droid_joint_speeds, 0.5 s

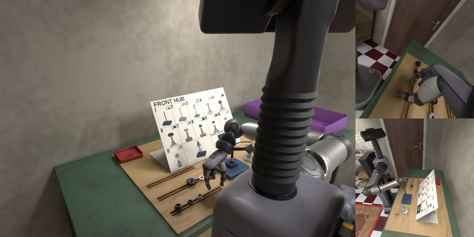R joints 122 103 56 127 -61 -73 -41, 303 -222 64, -23 10 -97, 37 93 1, 22, tips 12 15 104, 12 63 105, 5 37 62, -9 34 55. Torso joints 733. Base. Camera -52 297 549, 67 -65 -37, -70 -72 -1

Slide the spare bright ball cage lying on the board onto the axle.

[0.00, 0.01, 0.00, -0.01, 0.01, -0.02, -0.03, 0.73, 0.000, 0.000, 0.000, 0.000, 0.000, 0.000, 0.000, 0.000, 0.000, 0.000, 0.000, 0.000, 0.000, 0.000, 0.000, 0.000]
